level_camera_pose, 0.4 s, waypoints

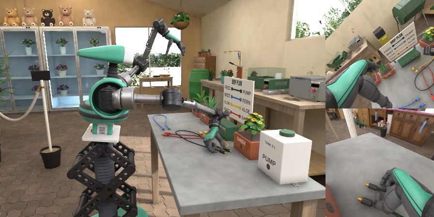R 283 476 1107, 37 86 -36, -82 12 -56, 12, tips 17 28 106, 17 66 107, 6 43 75, -10 40 66, -22 39 60. L 82 -37 1542, 0 100 0, -99 0 -14, 96, tips 15 12 123, 21 -106 124, 4 -106 125, -13 -107 122, -28 -104 102. Base. Camera 1324, 0 21 98, 100 2 0
R571619527537586464418512444012t500500500i500500500m500500500r500500500l500500500 L521491635500600500401500486096t500500500i500500500m500500500r500500500l500500500 B500500500

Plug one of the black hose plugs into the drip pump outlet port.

R571622527537586465418512444013t501500500i499500500r500500501 L521491636
